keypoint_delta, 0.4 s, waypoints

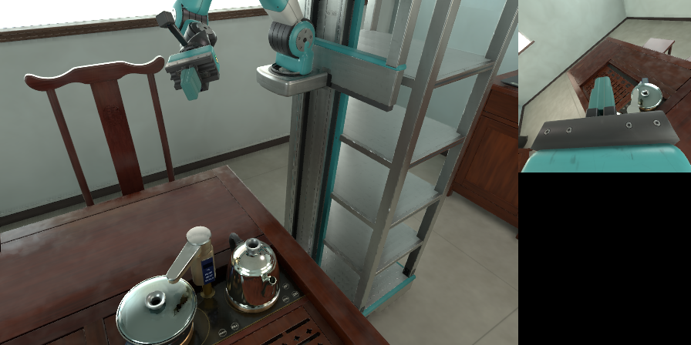R -130 233 612, 4 21 -98, -97 26 2, 0. Camera 714, 0 57 82, 100 -1 0

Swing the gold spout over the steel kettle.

R480561442494544511485544515
